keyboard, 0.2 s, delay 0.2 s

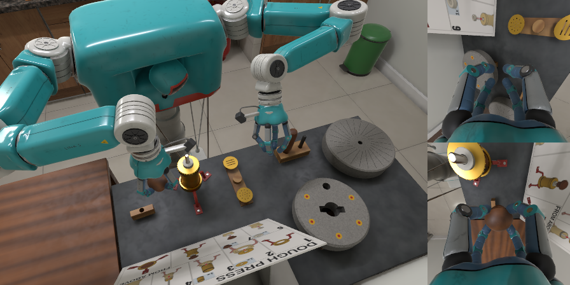R -133 563 301, 1 100 0, -46 0 -89, 39, tips 0 -26 122, 26 0 122, 0 27 122, -26 0 122. L 159 601 421, 12 84 -53, -91 31 29, 24, tips 0 19 123, 19 0 124, 0 -19 123, -18 0 123. Base. Camera 769, 0 81 59, 100 0 0

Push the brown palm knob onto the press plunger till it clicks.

R> d22 r18 w27 x14
